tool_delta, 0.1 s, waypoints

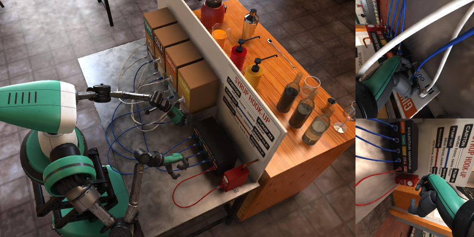R 20 1177 499, 54 68 -50, 67 1 74, 15, tips 17 26 107, 17 68 108, 7 44 74, -10 40 66, -21 39 59. L 20 1337 901, 53 70 48, -44 -26 86, 2, tips 18 -35 107, 19 -59 108, 7 -46 63, -10 -44 56, -22 -42 51. Base. Camera 2192, 0 83 56, 100 0 0

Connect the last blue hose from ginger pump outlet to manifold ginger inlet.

R500501500499499498499t500500500i501501500m500500500r500500500l500500500 L498502502499500500498t503477485i503521485m500500499r499501500l501499500 B500500500
